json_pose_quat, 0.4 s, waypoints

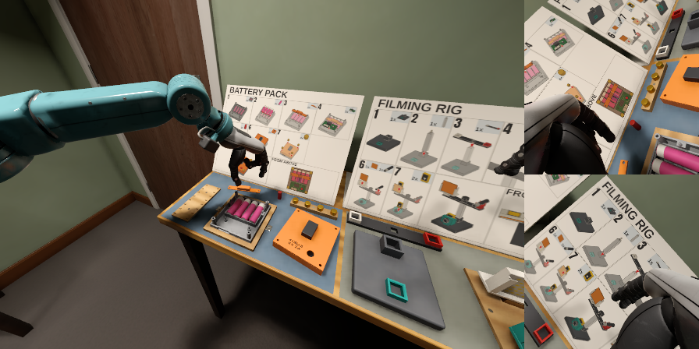R 535 -353 192, 0 0 -100, 100 0 0, 96, tips 15 -12 123, 21 106 124, 4 106 125. L 605 119 96, -1 0 -100, -69 72 1, 34, tips 16 -13 124, 15 -81 126, 6 -44 74. Base. Head 12 36. Camera 258 18 361, 80 16 -58, 20 -98 0
{"right": {"position": [0.535, -0.353, 0.192], "rotation": [0.001, 0.707, 0.707, 0.001], "gripper": 0.096, "thumb": [0.015, -0.012, 0.123], "index": [0.021, 0.106, 0.124], "middle": [0.004, 0.106, 0.125]}, "left": {"position": [0.605, 0.119, 0.096], "rotation": [0.003, 0.373, -0.928, -0.004], "gripper": 0.034, "thumb": [0.016, -0.013, 0.124], "index": [0.015, -0.081, 0.126], "middle": [0.006, -0.044, 0.074]}, "base": [0.000, 0.000, 0.000], "head": [0.201, 0.620]}

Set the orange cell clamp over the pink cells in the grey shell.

{"right": {"position": [0.536, -0.353, 0.191]}, "left": {"position": [0.656, 0.153, 0.069], "rotation": [-0.001, 0.095, -0.995, 0.001], "index": [0.015, -0.080, 0.126]}, "head": [0.203, 0.621]}
